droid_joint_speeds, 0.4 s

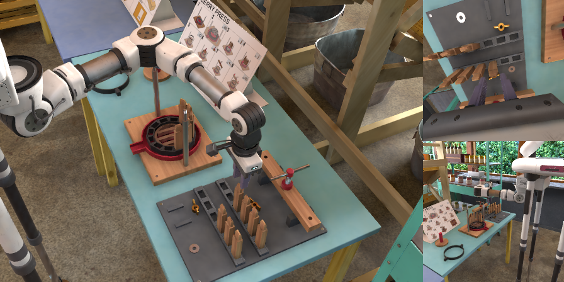R joints -22 92 92 98 88 88 104, 708 -235 148, 0 0 -100, 0 100 0, 30. Torso joints 684. Base. Camera 276 -909 1135, 31 61 -73, 91 -42 3

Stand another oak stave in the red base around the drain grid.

[0.00, -0.03, 0.03, 0.00, 0.03, -0.03, 0.00, 0.73, 0.000, 0.000, 0.000, 0.000]
